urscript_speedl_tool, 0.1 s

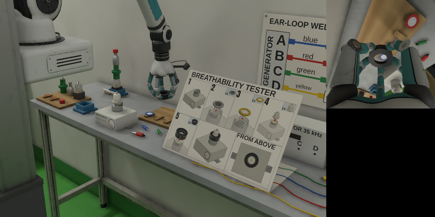R 6 509 1484, 6 100 6, -88 8 -47, 52, tips 0 -33 147, 32 -10 146, 20 28 146, -20 28 147, -32 -10 147. Camera 624, 0 36 93, 100 0 0

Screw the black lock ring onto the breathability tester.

speedl(in_tool([-0.081, 0.175, -0.138, 0.04, -0.04, -0.66]), a=5)
rq_move(195)
set_thumb([0.000, 0.000, 0.000])
set_index([0.000, 0.000, 0.000])
set_middle([0.000, 0.000, 0.000])
set_ring([0.000, 0.000, 0.000])
set_little([0.000, 0.000, 0.000])
